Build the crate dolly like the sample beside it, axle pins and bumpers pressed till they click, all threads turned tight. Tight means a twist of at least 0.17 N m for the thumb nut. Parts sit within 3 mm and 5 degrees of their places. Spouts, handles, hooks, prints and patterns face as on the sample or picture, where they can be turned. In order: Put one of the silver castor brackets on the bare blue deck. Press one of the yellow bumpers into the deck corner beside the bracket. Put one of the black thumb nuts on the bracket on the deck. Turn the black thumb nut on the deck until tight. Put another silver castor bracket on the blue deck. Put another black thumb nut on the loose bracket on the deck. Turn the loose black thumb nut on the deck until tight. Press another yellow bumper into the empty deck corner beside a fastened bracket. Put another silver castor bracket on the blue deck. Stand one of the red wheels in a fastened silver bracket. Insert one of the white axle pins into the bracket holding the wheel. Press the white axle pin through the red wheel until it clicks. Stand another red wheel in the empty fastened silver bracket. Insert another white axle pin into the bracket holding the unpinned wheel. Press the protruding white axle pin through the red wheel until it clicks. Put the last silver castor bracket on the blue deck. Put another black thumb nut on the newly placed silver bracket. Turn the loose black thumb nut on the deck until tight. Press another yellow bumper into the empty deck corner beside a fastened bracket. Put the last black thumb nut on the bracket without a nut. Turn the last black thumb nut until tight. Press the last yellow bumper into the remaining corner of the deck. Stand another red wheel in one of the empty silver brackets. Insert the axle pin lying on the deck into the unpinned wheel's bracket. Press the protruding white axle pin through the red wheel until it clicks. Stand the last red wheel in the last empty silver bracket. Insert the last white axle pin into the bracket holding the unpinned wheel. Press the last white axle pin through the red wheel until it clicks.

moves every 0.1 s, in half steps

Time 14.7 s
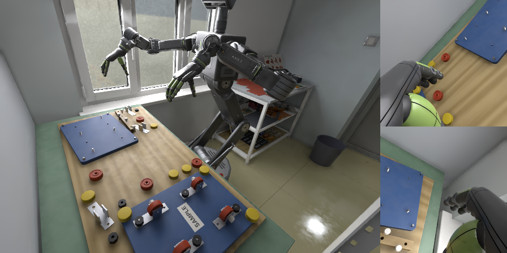C531 R401570495499600500410499457096t515488623i521606624m504606625r487607622l472604602e438542580 L497566419501600500591499542096t515512623i521394624m504394625r487393622l472396602e588543406

R502498503 L502498503
R501502502 L502502503
R501514502e499516498 L502514503e500516500
R502532503e500534500 L501530502e499534498
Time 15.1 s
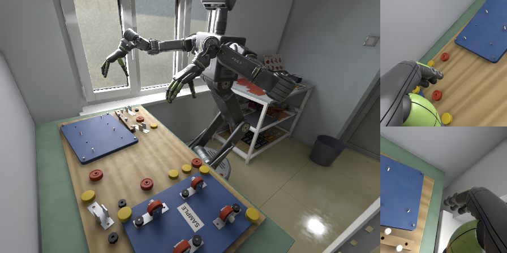C531 R401573495499600500410499457096t515488623i521606624m504606625r487607622l472604602e438543580 L497569419501600501591499542096t515512623i521394624m504394625r487393622l472396602e588545406

R502546503e500548500 L501544502e500548500
R499550503e500548500 L504550502e502550503
R499548503e500546500 L502548503e504548502
R500540504e500542500 L501540502e500542500
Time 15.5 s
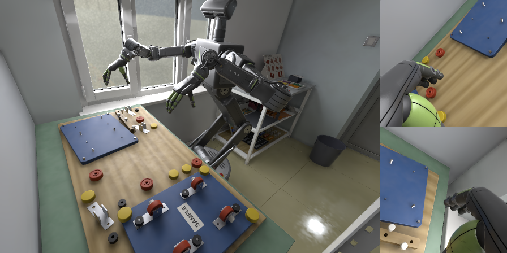C531 R401583495499600500410499457096t515488623i521606624m504606625r487607622l472604602e438554580 L497579419501600501591499542096t515512623i521394624m504394625r487393622l472396602e588555407

R502538503e500542500 L501538502e500540500
R501536502e499540498 L502536503e500540500
R501536502e499540498 L502536503e500540500
R501530502e499538498 L501530502e499536498
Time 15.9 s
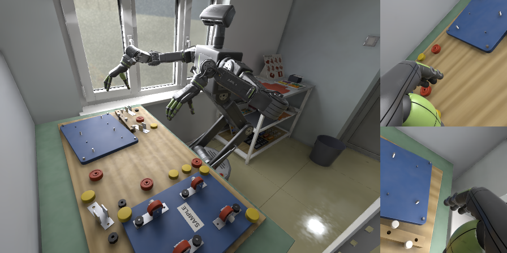C531 R401592495499600500410499457096t515488623i521606624m504606625r487607622l472604602e438563580 L497589420501600501591499542096t515512623i521394624m504394625r487393622l472396602e588564407

R502518503e499528498 L501518502e496524498
hold
hold
R499498503
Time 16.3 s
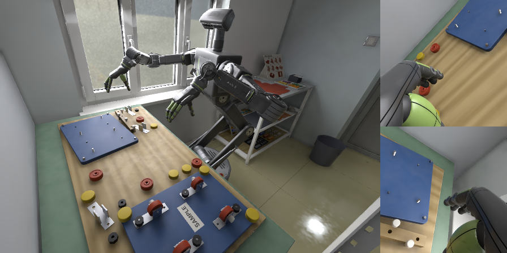C531 R401593495499600500410499457096t515488623i521606624m504606625r487607622l472604602e438566580 L498590419501600500591499542096t515512623i521394624m504394625r487393622l472396602e588567406

hold
R501500502
B500502499
B500509495
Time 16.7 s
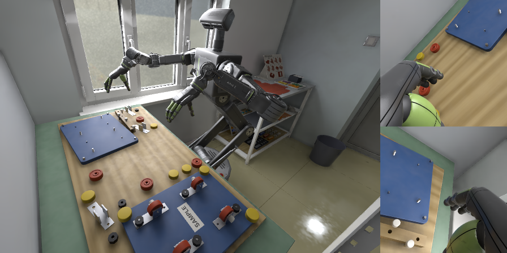C531 R401594495499600500410499457096t515488623i521606624m504606625r487607622l472604602e438566579 L497590419501600501591499542096t515512623i521394624m504394625r487393622l472396602e588567406

B499519490
B499529484
B499538479
B498546475
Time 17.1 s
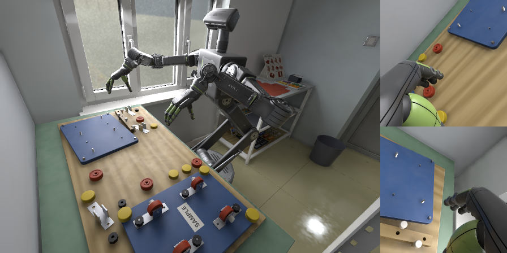C531 R405594492499600500408499462096t515488623i521606624m504606625r487607622l472604602e445566574 L497590412501600500593499538096t515512623i521394624m504394625r487393622l472396602e587567394

B498552473
B499556470
B499559468
B499560467
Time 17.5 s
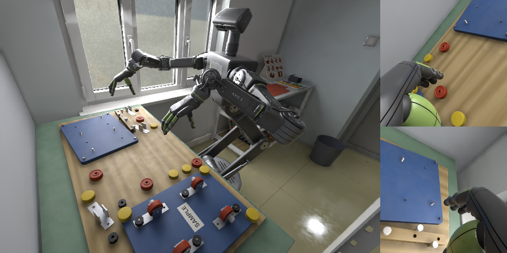C531 R413594482499600500404499471096t515488623i521606624m504606625r487607622l472604602e460566561 L497590392501600500596499528096t515512623i521394624m504394625r487393622l472396602e585567370

B499559468
B499557469
B498553471
B498547474
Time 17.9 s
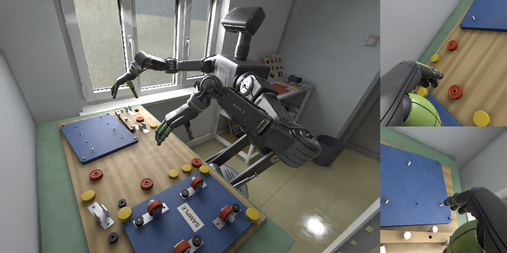C531 R419594472499600500402499480096t515488623i521606624m504606625r487607622l472604602e474566547 L495590375501600501598499519096t515512623i521394624m504394625r487393622l472396602e580567344

B499540479
B499532483
B499523487
B499513492
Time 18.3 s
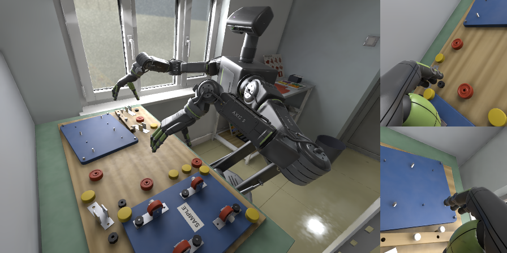C531 R422594467499600500401499485096t515488623i521606624m504606625r487607622l472604602e481566538 L493591367501600501599499514096t515512623i521394624m504394625r487393622l472396602e576567330

hold
hold
hold
hold
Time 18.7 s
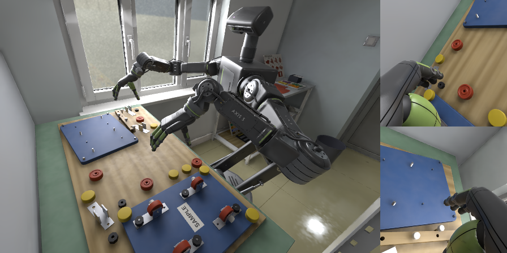C531 R422594468499600500401499485096t515488623i521606624m504606625r487607622l472604602e482566538 L493590368501600500599499514096t515512623i521394624m504394625r487393622l472396602e575567329

hold
hold
hold
hold
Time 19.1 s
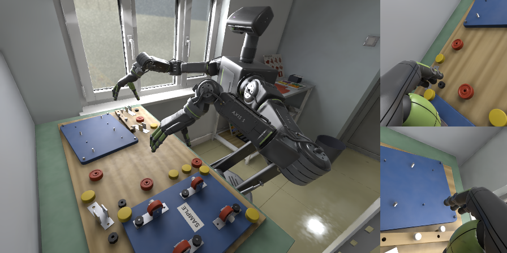C531 R422594467499600500401499485096t515488623i521606624m504606625r487607622l472604602e481566537 L493590367501600500599499514096t515512623i521394624m504394625r487393622l472396602e576567329

hold
R503498501
R505500497496502498500
R509502492490502495500
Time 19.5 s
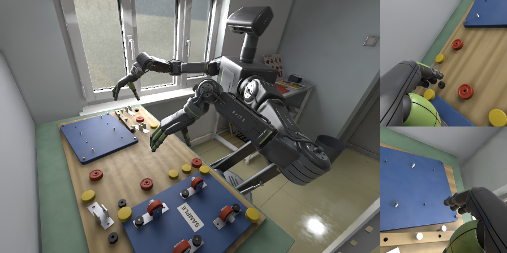C531 R423594467501600498401500486096t515488623i521606624m504606625r487607622l472604602e481566537 L493590367501600500599499514096t515512623i521394624m504394625r487393622l472396602e576567329

R512506488485504491500e501498506
R516506483481506488500e501498506
R521506480474508485500e501500506
R524506474470510481500e505502511
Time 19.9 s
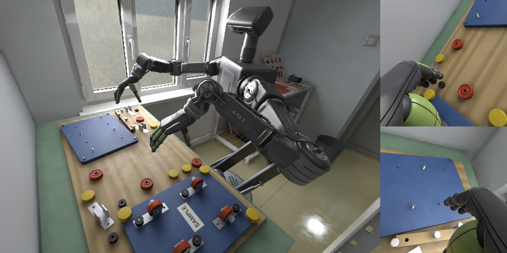C531 R427596462510598481401508490096t515488623i521606624m504606625r487607622l472604602e482566539 L493590367501600500599499514096t515512623i521394624m504394625r487393622l472396602e576567329

R529506471467514476500e504508507
R533502466462516472500e504510507
R536496464459518467500e506506513
R536490464454522460500e506500517
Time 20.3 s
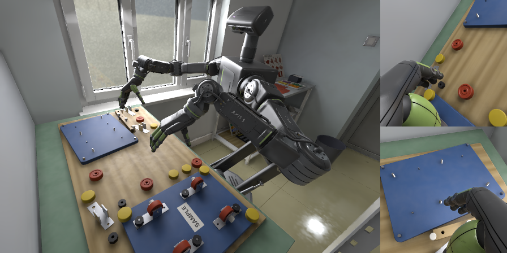C531 R433596454525586456403526496096t515488623i521606624m504606625r487607622l472604602e483568541 L492590367501600500599499514096t515512623i521394624m504394625r487393622l472396602e576567329

R538484463451526455500e506506513
R535476462450530449500e507506515
R535468465448534442500e508506516
R531460470449536435500e509506518
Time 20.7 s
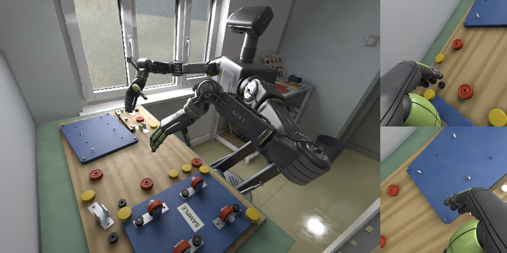C531 R442589443538544419424565500096t515488623i521606624m504606625r487607622l472604602e484569544 L493590367501600500599499514096t515512623i521394624m504394625r487393622l472396602e576567329

R524450474447538429500e509506518
R514446480447540422500e509506518
R504442488448540415500e511510519
R494440499448540408500e513510520
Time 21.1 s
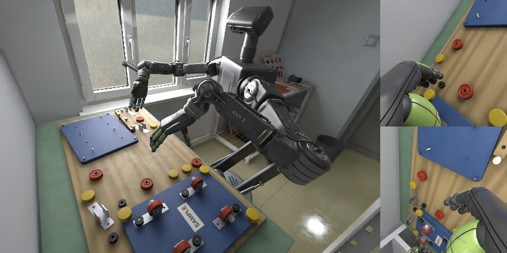C531 R444575438520489403473595484096t515488623i521606624m504606625r487607622l472604602e486570549 L493590367501600500599499514096t515512623i521394624m504394625r487393622l472396602e576567329

R484442508449540402500e514508522
R473446517451540397500e514508522
R464450525450538392500e513506520
R457460533451534389500e513504520
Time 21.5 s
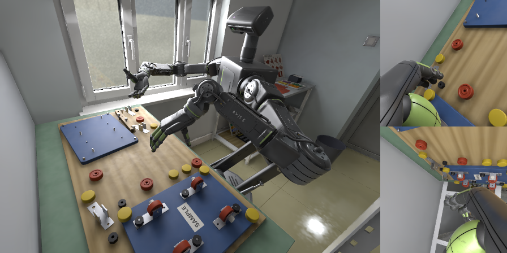C531 R435563442468458415536578448096t515488623i521606624m504606625r487607622l472604602e489571553 L493590367501600500599499514096t515512623i521394624m504394625r487393622l472396602e576567329

R451466539450532388500e513502520
R446472545447532387500e511502519
R446474550445534388500
R446480557443534392500
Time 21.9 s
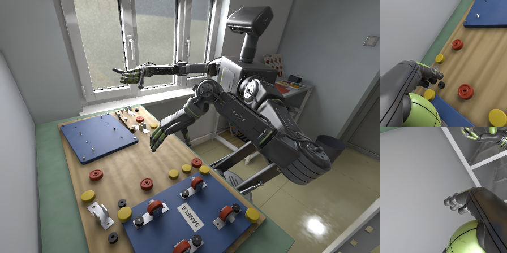C531 R421558452420480443557506418096t515488623i521606624m504606625r487607622l472604602e492571558 L493590367501600500599499514096t515512623i521394624m504394625r487393622l472396602e576567329

R448486565443538399500
R451498577447540406500
R461510585453542416500
R470524593461544425500e527500533
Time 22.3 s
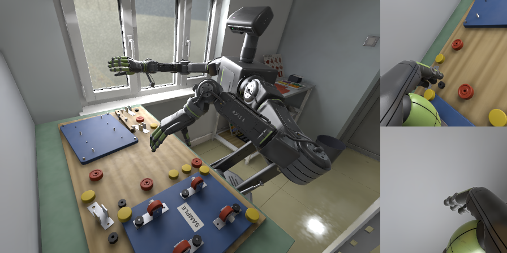C531 R410561470408525470513447416096t515488623i521606624m504606625r487607622l472604602e496570564 L493590367501600500599499514096t515512623i521394624m504394625r487393622l472396602e576567329

R482542600469544430500e533510534
R494556605475544433500e536510536
R506566606479542435500e539508537
R522570604483540438500e542506538
